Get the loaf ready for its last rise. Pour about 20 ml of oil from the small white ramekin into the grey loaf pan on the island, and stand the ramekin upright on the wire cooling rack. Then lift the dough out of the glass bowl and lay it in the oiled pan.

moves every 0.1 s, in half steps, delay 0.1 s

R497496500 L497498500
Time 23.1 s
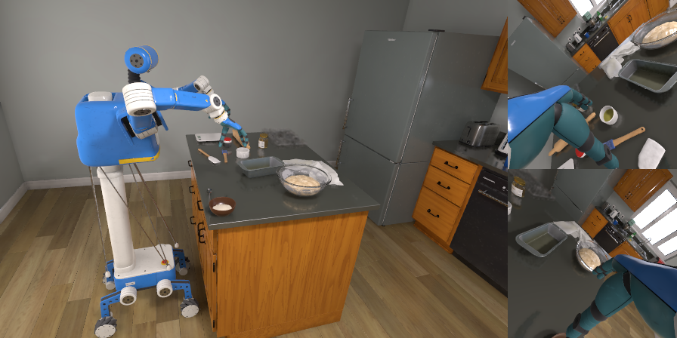C525 R481624580500600500595500532096t515488623i521606624m504606625e403562510 L453624703500600500405500468096t515512623i521394624m504394625e378605755

L504504507496502498500
L517516520492504497500
L532534539483506497500
R496498501 L544548552476508495500
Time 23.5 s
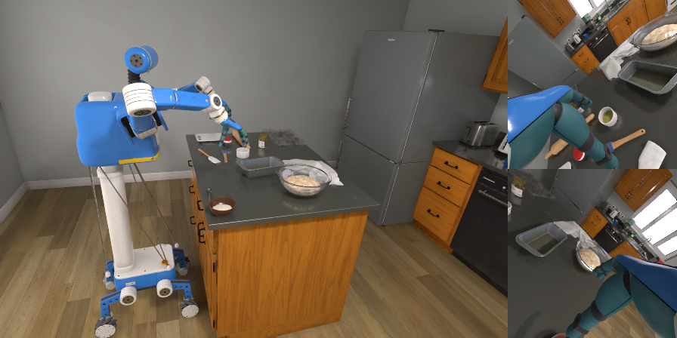C525 R481623580500600500595500532096t515488623i521606624m504606625e403562510 L456628706501600494405499470096t515512623i521394624m504394625e375608756

L551558562470508492500
L555562566469508491500
L558564566469510491500
L559564565469510491500
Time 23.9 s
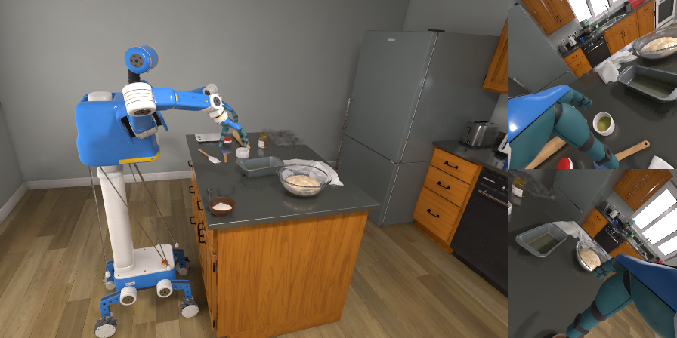C525 R481623580500600500595500532096t515488623i521606624m504606625e403562510 L466638717504597476403498475096t515512623i521394624m504394625e369615757

L559566565470510492500
L558568563470510492500
L554570559473508492500
L551576556476506492500
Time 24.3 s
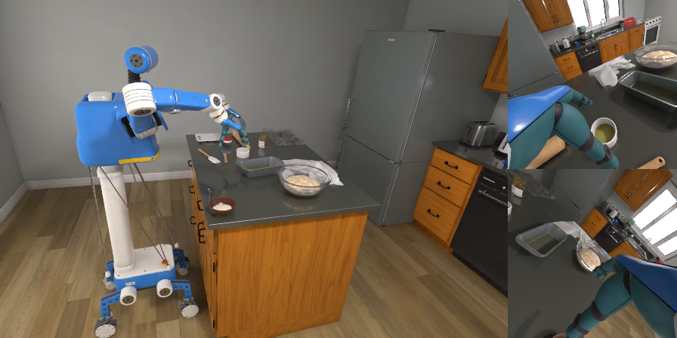C525 R481623580500600500595500532096t515488623i521606624m504606625e403562510 L478652729506590456401498483096t515512623i521394624m504394625e370626754

L546578548480506494500
L537582539485504495500
L528572529492502497500
L519558520494502497500
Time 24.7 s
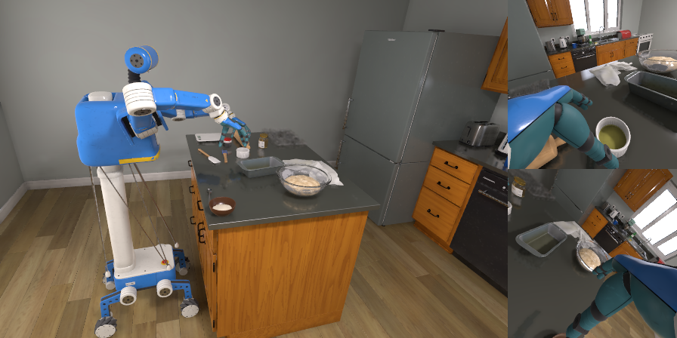C525 R481624580500600500595500532096t515488623i521606624m504606625e403562510 L488670738507582444401499487096t515512623i521394624m504394625e380636746

L511532512
L503514503
hold
L497498500
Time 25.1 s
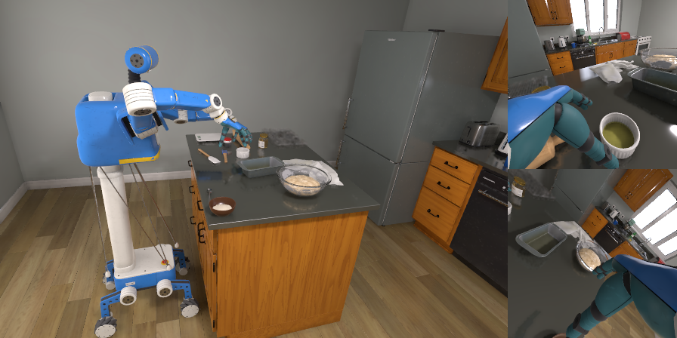C525 R481624580500600500595500532096t515488623i521606624m504606625e403562510 L490675740507582443401500488096t515512623i521394624m504394625e382638744

hold
hold
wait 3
L494492500
hold
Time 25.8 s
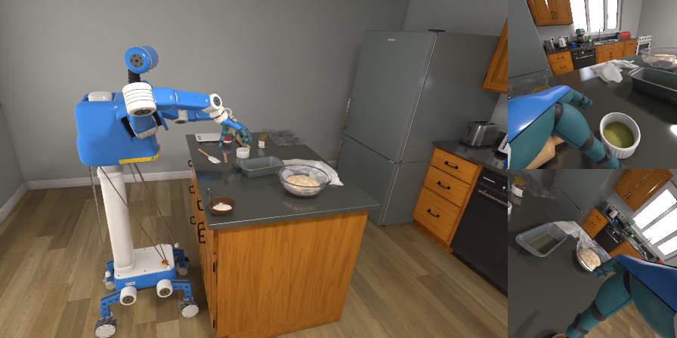C525 R481624580500600500595500532096t515488623i521606624m504606625e403562510 L490675740507582443401500488096t515512623i521394624m504394625e383638744

hold
hold
L500516486
L501534475
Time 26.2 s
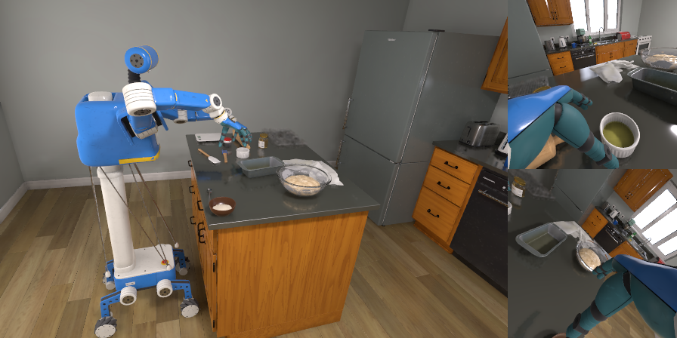C525 R481623580500600500595500532096t515488623i521606624m504606625e403562510 L490675739507582443401500488096t515512623i521394624m504394625e382638744

L501546463
L502542462
L502536462
L502530468
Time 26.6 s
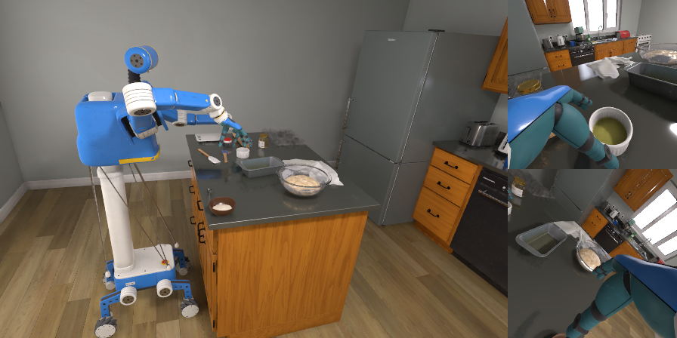C525 R481624580500600500595500532096t515488623i521606624m504606625e403562510 L490683733507582443401500488096t515512623i521394624m504394625e382642742

L501524469
L502520470
L500510480
hold
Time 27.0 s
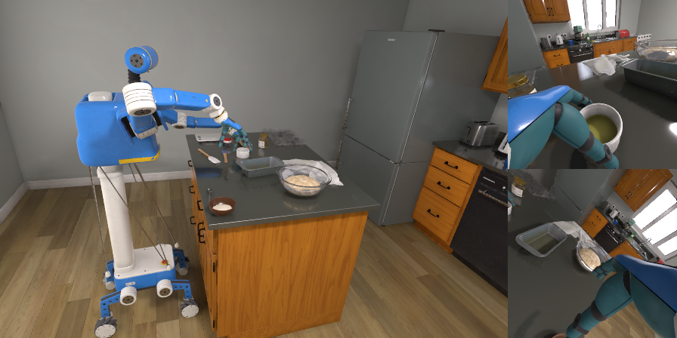C525 R481624580500600500595500532096t515488623i521606624m504606625e403562510 L491688727507582443401500488096t515512623i521394624m504394625e382645740

hold
hold
Lt500489501i500511501m500512500
hold
Lt500486501i500511501m500512500
